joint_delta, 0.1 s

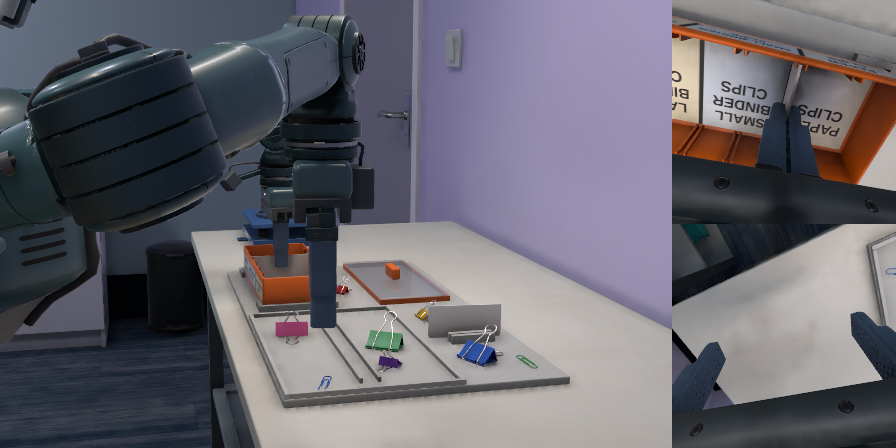R joints 109 40 -88 111 -71 98 -107, 392 -137 958, 0 0 -100, 0 100 0, 110. L joints 115 95 -110 108 89 -95 24, 340 492 849, 0 1 -100, -19 98 1, 1. Torso joints 263. Base. Camera 377 -887 1157, 4 98 -18, 100 -4 0

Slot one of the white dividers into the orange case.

R501498501498502502500500 L495500496499501507499515 T499 B500500500
